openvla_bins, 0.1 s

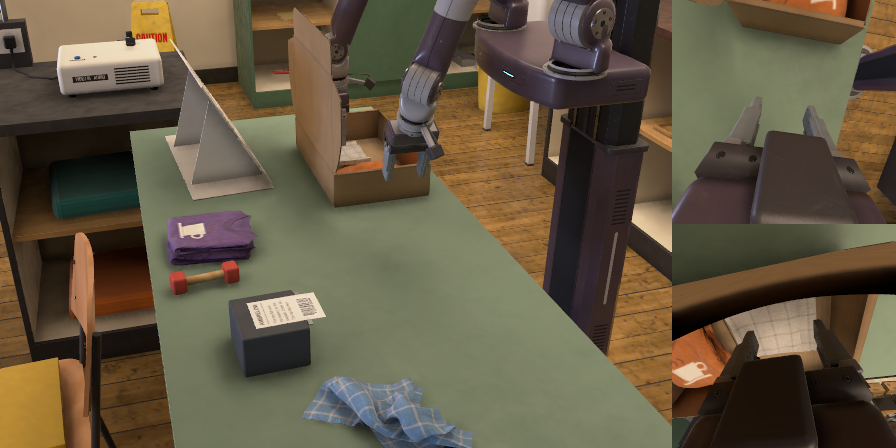R -2 -225 2061, 1 89 46, -27 -44 86, 80. L 138 -108 1649, -9 66 75, 97 -11 21, 60. Base. Camera 815, -1 -89 -47

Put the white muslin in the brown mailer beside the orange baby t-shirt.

129 131 130 128 128 128 217 128 128 128 128 128 128 164 128 128 128
